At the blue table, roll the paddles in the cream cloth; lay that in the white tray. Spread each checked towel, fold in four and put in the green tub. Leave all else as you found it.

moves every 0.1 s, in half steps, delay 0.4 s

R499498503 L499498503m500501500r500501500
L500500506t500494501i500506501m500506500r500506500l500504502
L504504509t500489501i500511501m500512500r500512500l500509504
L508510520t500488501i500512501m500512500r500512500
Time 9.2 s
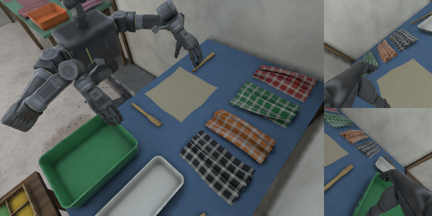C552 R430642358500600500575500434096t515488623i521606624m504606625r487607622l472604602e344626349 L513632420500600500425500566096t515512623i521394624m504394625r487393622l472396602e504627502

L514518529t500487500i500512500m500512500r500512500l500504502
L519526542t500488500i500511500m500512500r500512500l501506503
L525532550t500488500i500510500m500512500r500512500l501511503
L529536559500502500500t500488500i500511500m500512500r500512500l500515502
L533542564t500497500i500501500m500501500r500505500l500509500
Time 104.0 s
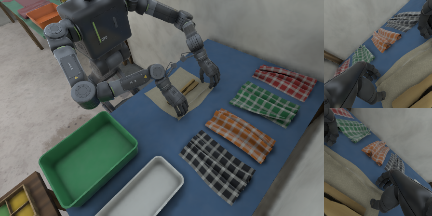C552 R501675383502600498575497434042t515518624i521575626m504575625r488576622l473578609e408624369 L541675422502600498435503576043t515482625i521425626m504424626r487424622l472422609e516635520

R498514501 L498512501
R498512501 L497512499
R497510499 L497510499
R498506501 L496506500
L498502501
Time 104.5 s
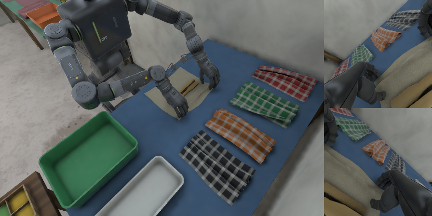C552 R501677384501600499575498434042t515518624i521575626m504575625r488576622l473578609e408626370 L541678422502600498435503576043t515482625i521425626m504424626r487424622l472422609e515636520

R498500501
hold
hold
Rt500504501i500493500m500495500r500495500l500494500 Lt500494500i500507500m500506500r500506500l500506500
R496500502t500504500
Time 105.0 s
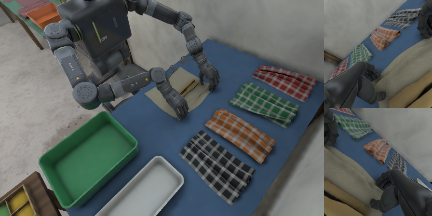C552 R501679384501600499575498434042t515518624i521575626m504575625r488576622l473578609e408626370 L541679422502600498435503576042t515482625i521425626m504424626r487424622l472422609e515637520

Rt500505500i500493500m500495500r500495500l500494500 Li500507500m500506500r500506500l500506500
Rt501506500i500493500m500495500r500495500l500494500 L498502501t500494500i500507500m500506500r500506500l500505500
Ri500493500m500495500r500495500 Lt500494500i500507500m500506500r500506500l500505500
Rt500505500i500493500m500494500r500495500l500495500 Lt500493499i500507499m500506499r500506500l500505500
Rt500506500i500493500m500494500r500495500l500495500 Lt500493499i500507499m500506499r500506500l500505500
Rt500507500i500493500m500494500r500495500l500495500 Lt500494500i500506500m500505500r500506500l501505500
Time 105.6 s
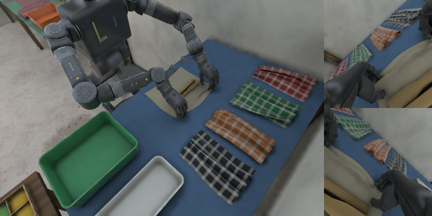C552 R501679384501600499575498434030t515522625i521567626m504568625r488570622l472570609e408627370 L541679422502600498435503576030t515478625i521434626m504432626r487432622l472430609e515637520

Rt500507499i500492499m500494499r500495500l500496500 Lt500495500i500505500m500504500r500506499l501505500
Rt500507499i500492499m500494499r500495500l500496500 Lt500495500i500505500m500505500r500506499l500505500
Rt500506500i500493499m500495500r500495500l500496500 Lt500494500i500506500m500505500r500506500l500505500
Rt500505500i500494499m500496500r500495500l500496500 Lt500494499i500506499m500505500r500505500l500505500
Rt500506500m500495500r500495500l500496500 Lt500493499i500507498m500505500r500505500l500505500
